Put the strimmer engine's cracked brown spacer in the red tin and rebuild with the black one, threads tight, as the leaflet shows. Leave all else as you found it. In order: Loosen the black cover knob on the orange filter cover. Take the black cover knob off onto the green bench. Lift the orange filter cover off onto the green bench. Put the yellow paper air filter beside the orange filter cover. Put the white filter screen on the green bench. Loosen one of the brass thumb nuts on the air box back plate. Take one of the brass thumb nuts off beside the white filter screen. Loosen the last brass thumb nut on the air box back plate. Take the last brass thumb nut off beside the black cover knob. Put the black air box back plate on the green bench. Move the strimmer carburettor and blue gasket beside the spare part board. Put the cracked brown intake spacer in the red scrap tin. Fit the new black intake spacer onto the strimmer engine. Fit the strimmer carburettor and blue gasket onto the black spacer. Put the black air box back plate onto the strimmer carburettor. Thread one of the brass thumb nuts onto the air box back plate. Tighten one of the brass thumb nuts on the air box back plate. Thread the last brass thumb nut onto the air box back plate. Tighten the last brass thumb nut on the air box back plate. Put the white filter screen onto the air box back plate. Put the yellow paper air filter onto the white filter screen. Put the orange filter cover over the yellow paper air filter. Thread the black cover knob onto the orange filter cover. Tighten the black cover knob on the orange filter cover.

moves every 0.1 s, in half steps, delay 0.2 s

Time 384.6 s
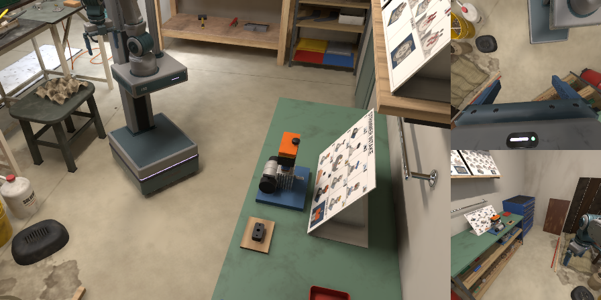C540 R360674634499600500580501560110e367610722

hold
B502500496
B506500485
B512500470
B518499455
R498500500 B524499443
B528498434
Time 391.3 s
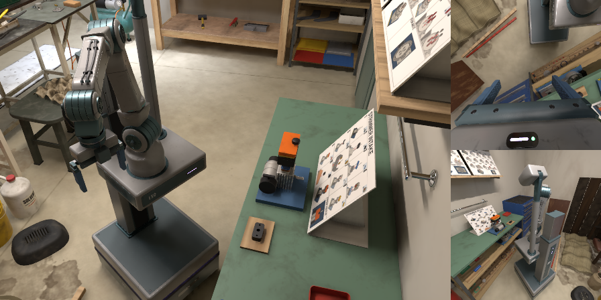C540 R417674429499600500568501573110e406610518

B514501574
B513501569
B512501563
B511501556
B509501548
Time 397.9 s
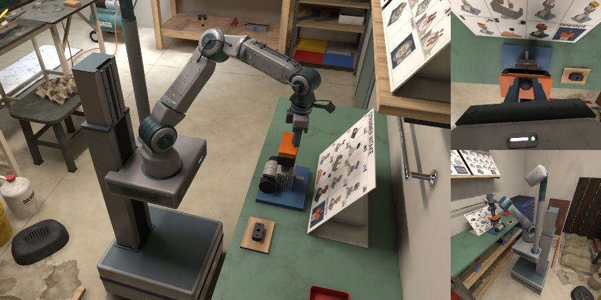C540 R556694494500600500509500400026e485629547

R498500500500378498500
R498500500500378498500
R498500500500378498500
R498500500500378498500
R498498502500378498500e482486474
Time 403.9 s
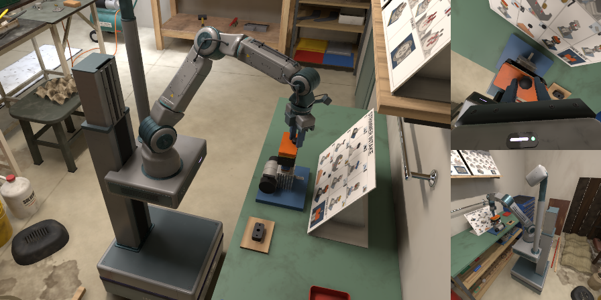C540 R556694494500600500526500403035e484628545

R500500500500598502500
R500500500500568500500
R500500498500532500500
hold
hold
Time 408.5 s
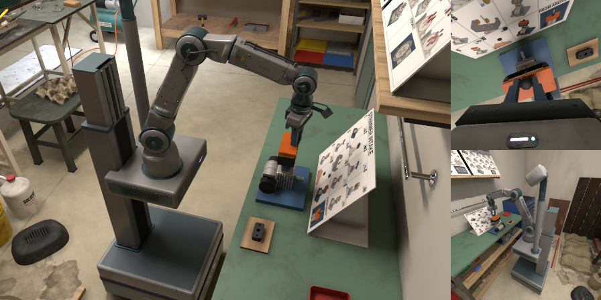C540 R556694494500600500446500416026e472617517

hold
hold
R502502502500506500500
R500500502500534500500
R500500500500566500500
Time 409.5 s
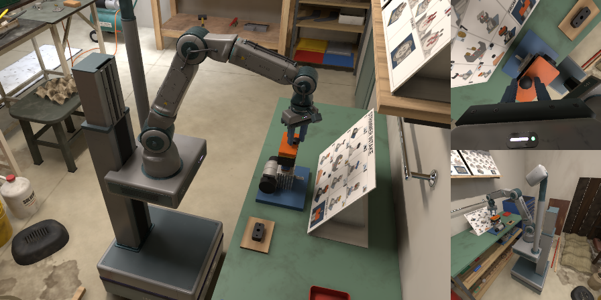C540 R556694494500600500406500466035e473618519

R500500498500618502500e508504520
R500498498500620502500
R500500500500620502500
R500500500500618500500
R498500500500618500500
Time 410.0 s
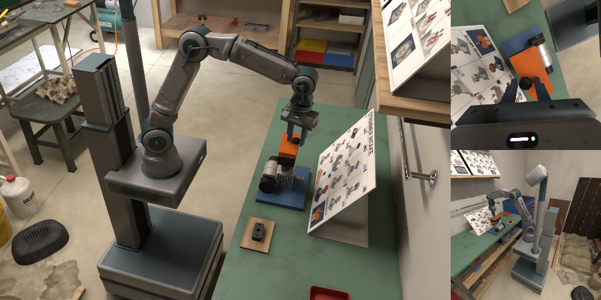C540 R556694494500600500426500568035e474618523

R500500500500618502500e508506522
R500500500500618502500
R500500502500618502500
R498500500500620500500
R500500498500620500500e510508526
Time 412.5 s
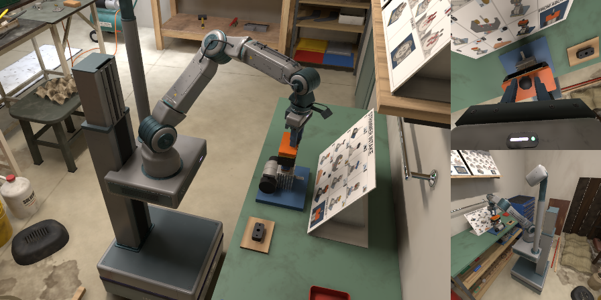C540 R556694494500600500445500416035e490634553

hold
R500500498500494500500
R500500498500466500494
R500500498500434500500
R500500498500406500500e480476478
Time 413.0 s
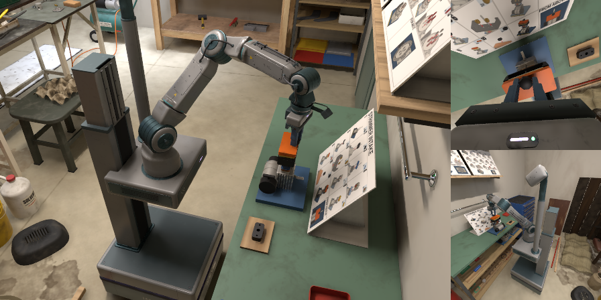C540 R556694494500600500447500415027e490634553

R500500500500390498500
R500500500500382498500
R500500500500380498500
R500500500500382498500
R500500500500382498500e481482470
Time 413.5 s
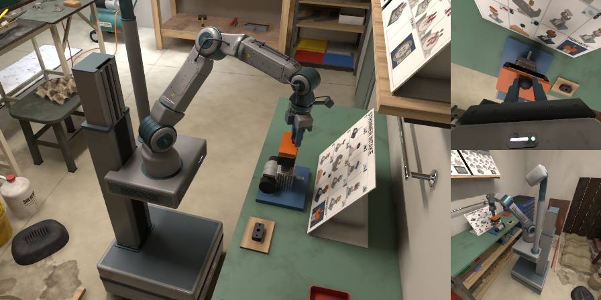C540 R556694494500600500528500404026e485628546

R500500500500380498500
R500500502500380498500
R498500502502382498500
R498500502502382498500
R498498502502382498500
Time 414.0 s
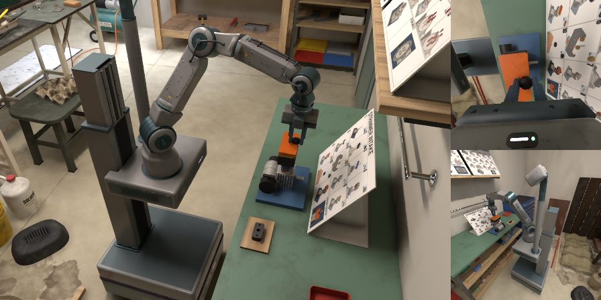C540 R556694494499600500600501492026e479622535

R498498502502380498500e488490480
R498498502502380498500
R498498502502382498500
R498498502502382498500
R498498502502382498500
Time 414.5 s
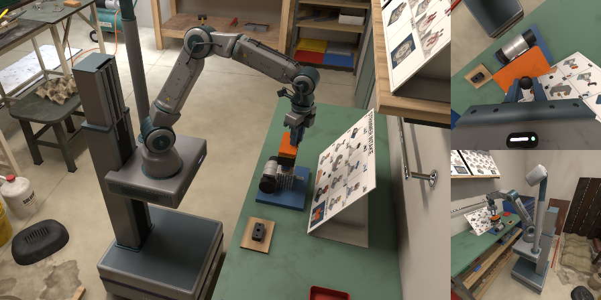C540 R556694494500600499553501585026e476619529

R498498502502382500500
R498498502502382500500
R498498500502382500500
R498498500502380500500e496500488
R498498500502380500500
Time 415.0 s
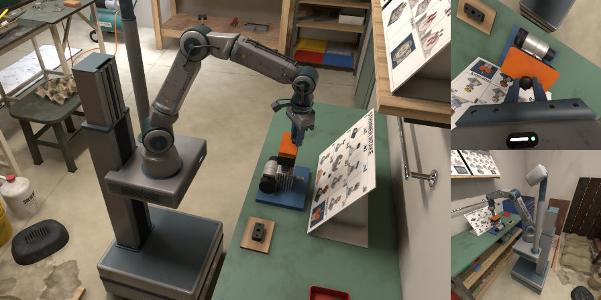C540 R556694494500600499460501591026e474618524

R498498500502382500500
R498498500500382500500
R498498500500382500500
R500498500500382500500
R500498500500382500500
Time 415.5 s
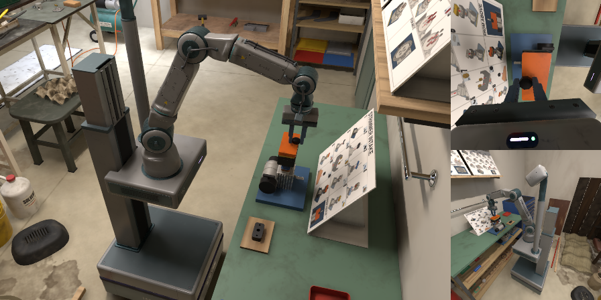C540 R556694494500600500400500506026e473618520

R500498500500394500500
R500498500500414500500
R500498500500450500500
hold
hold
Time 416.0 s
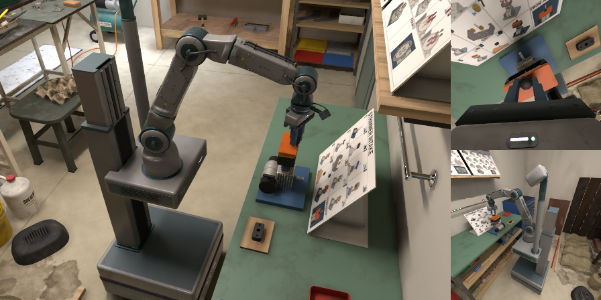C540 R556694494500600500443500418026e472618516

hold
R500498500500500500510
R500498502500500500509
R500500502
hold
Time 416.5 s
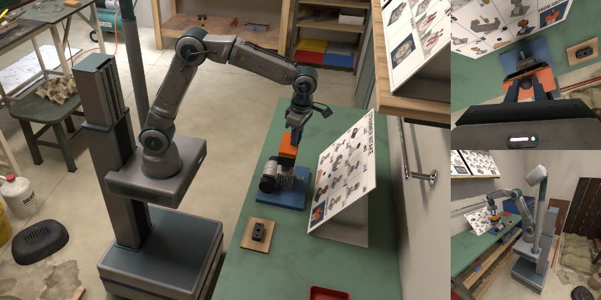C540 R556694494500600500445500416036e472618516

R500502498500518500500
R500500498500550500500
R500500500500582500500e504500516
R500500500500604500500
R500500500500614500500
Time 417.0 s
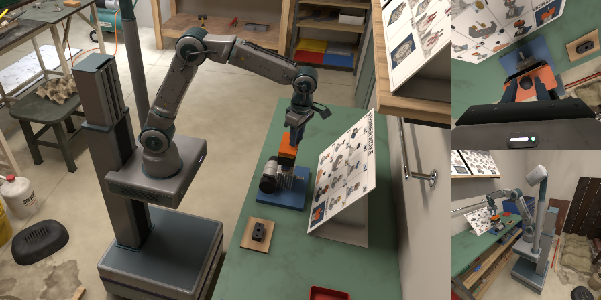C540 R556694494500600500432500426035e472618517

R500500498500618500500
R500500500500620502500
R500500502500620502500
R500498500500618500500e506502520
R498498500500618500500
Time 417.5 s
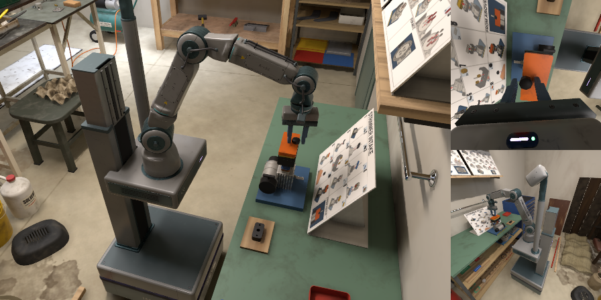C540 R556694494500600500402500520035e473618520

R498500500500618502500
R500500498500618502500
R500500500500620500500
R500500500500620500500
R500500500500618502500e510506524
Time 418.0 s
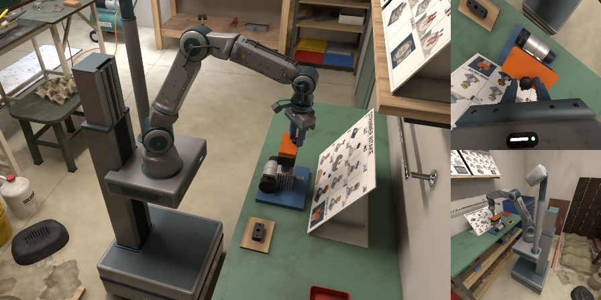C540 R556693494500600500472500596035e475619525

R500500500500618502500
R500500502500618500500
R498500498500620500500
R500500498500620500500e511510528
R500500500500618502500
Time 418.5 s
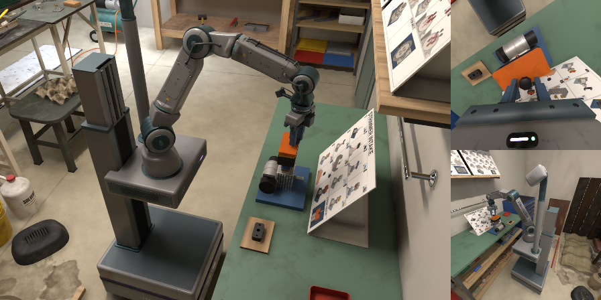C540 R556693494500600500572500569035e476620530

R500502502500618502500
R500500498500618500500
R500500500500618500500e515516532
R500500500500618502500
R500502500500618502500
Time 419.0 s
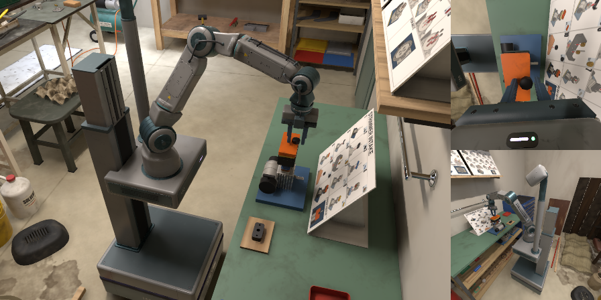C540 R556693494500600500591500458035e481624539

R500500498500620500500
R498500500500620500500e523526538
R500500500500618502500
R500500500500610502500
R500500498500596502500
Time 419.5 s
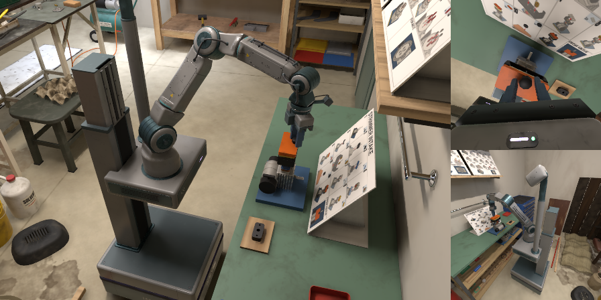C540 R556693494500600500515500401035e485628547

R500500500500568500500
R500500500500532500500
R498500500
hold
hold
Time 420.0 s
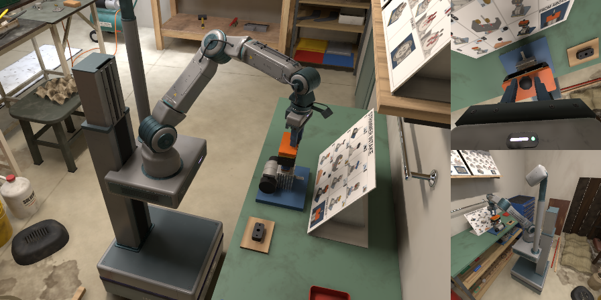C540 R556693494500600500446500416035e489634553

R500500500500500500487
hold
hold
hold
R500500498500482500500
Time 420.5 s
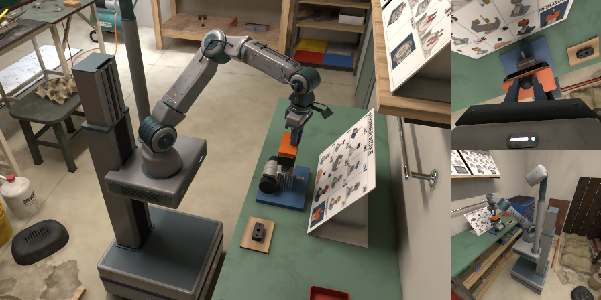C540 R556693495500600500445500416027e489634553

R500500498500450500494
R500500498500420500500
R500500498500400498500e478476476
R500500500500390498500
R500500500500386498500
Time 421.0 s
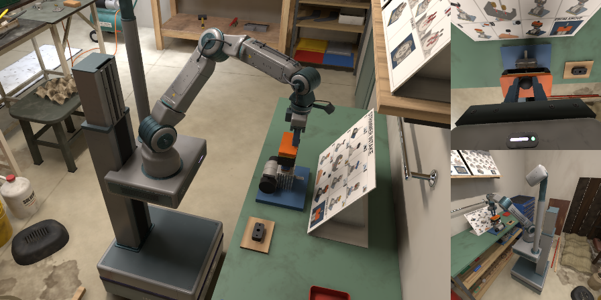C540 R556693494500600500485500401026e487631550

R500500500500384498500
R500500500500386498500
R500500500500386498500
R500500502500384498500
R500500502500384498500e484486476
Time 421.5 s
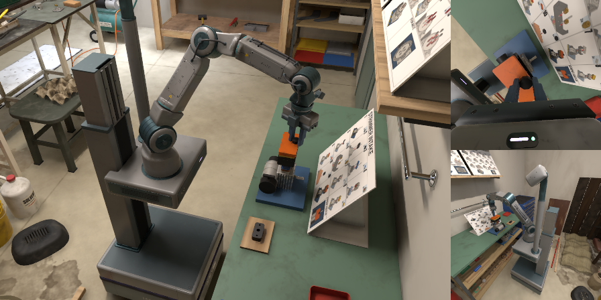C540 R556693494499600500578500437026e482625541

R500500502500386498500
R498500504502386498500
R498500504502384498500
R498500504502384498500
R498500504502386498500
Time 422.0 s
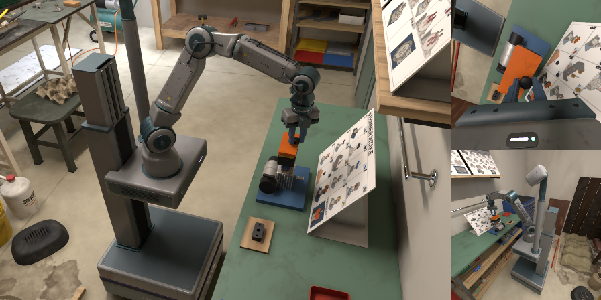C540 R556694494499600499589501546026e477621532

R498500504502386498500
R498500504502384500500e492496484
R496498502502384500500
R496498502502386500500
R496498502502386500500
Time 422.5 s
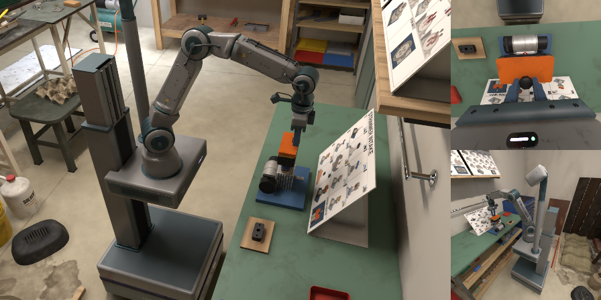C540 R556694494500600499513501599026e475619527

R496498500502386500500
R496498500502386502500
R496500500502386502500
R498500500502384500500e498498490
R498500500502384500500
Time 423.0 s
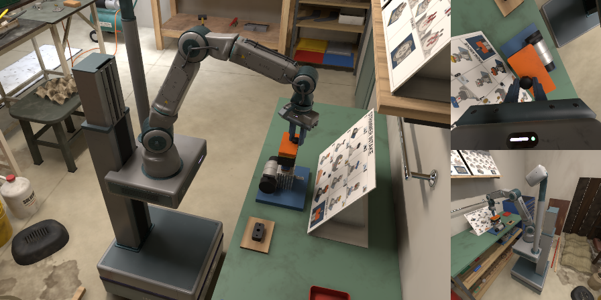C540 R556694494500600499421501561026e473618522

R498500500500386500500
R498500500500386500500
R498500500500386500500
R500500500500386500500
R500498500500400500500
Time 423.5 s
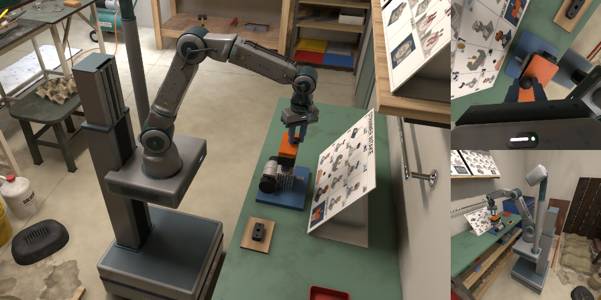C540 R556694494500600500408500461026e473618519

R500496500500428500500
R500494500500448500500
R500496500500458500500
R500496500500472500500e496500484
R500498502500488500500
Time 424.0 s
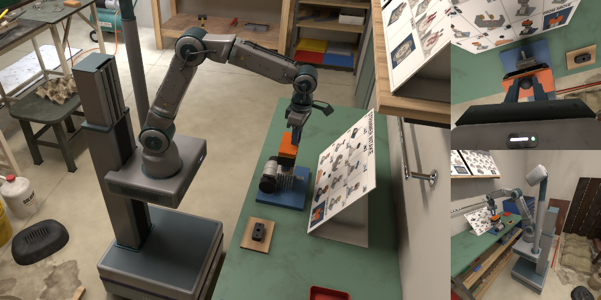C540 R556693494500600500457500410026e472617516

hold
R500500502
hold
R500486500
R500470502
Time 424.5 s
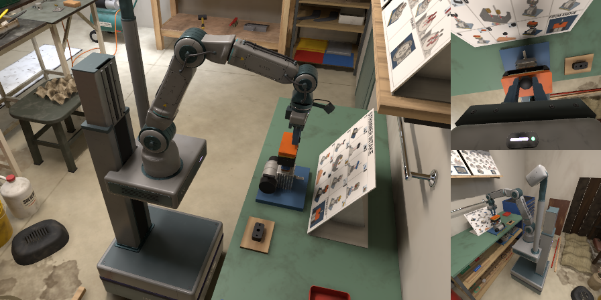C540 R556692494500600500465500406026e471617514

R498460520500514500500
R497460544500532500500
R497476574500554500500
R494494598500572500500
R492508610500582502500
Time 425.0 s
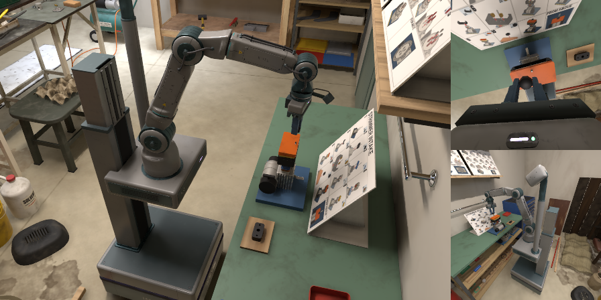C540 R556684501500600500451500413026e469616516

R492516612500586502500
R494534606502588500500
R494554600502588500500
R495574582500590500500
R497592562500590500500
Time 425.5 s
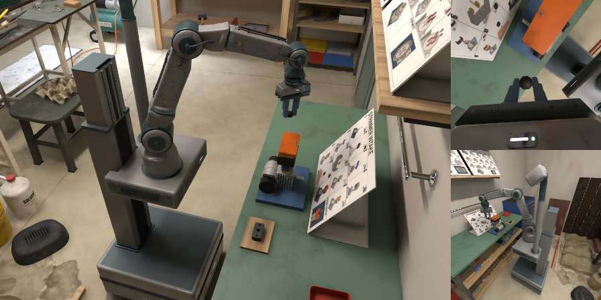C540 R554691532500600500402500479026e467616525

R497604538500590500500
R498610520500588500500
R500612508500586500500e537520531
R500612502500582500500
R498604500500572500500
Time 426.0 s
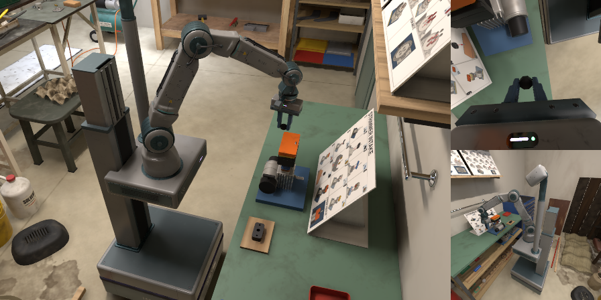C540 R553719541500600500418500557026e475620533

R498592500500560500500
R500578500500540498500
R500568500500518500500
R500550498500506500500
R500532500
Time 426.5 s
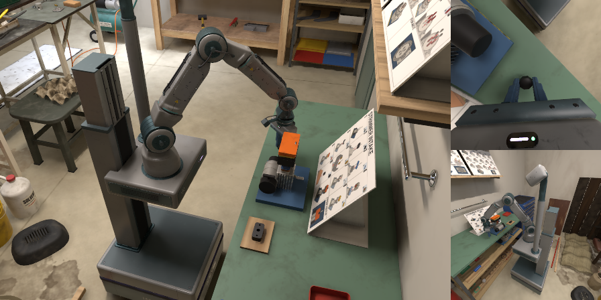C540 R553741542500600500451500587026e484625538

R498514500
hold
R500500500
hold
hold
R500504500
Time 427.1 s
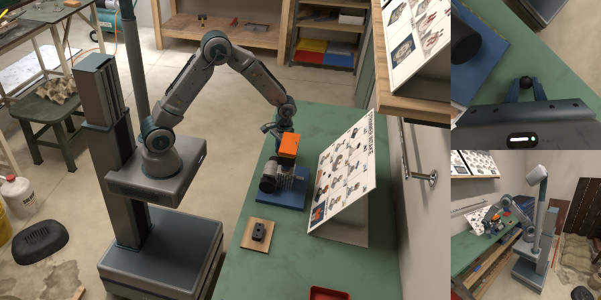C540 R553747541500600500452500588026e488628539

R500508500
R500500500
hold
hold
hold
